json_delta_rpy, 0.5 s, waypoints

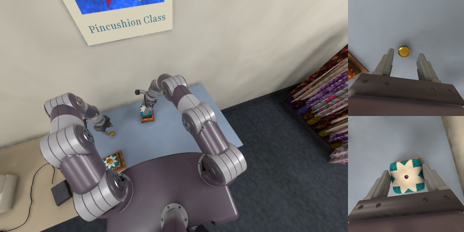R 560 72 114, -1 48 -88, 100 1 0, 75. L 480 336 57, 1 0 -100, 93 -36 1, 54. Base. Camera 10 -12 881, 50 -12 -86, -22 -98 0

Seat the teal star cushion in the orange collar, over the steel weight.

{"right": {"position": {"x": -0.3, "y": 5.1, "z": -27.7}, "rotation": {"roll": 0.3, "pitch": -0.2, "yaw": -0.2}, "grip": 0.69}, "left": {"position": {"x": -0.7, "y": -0.8, "z": 0.7}}}
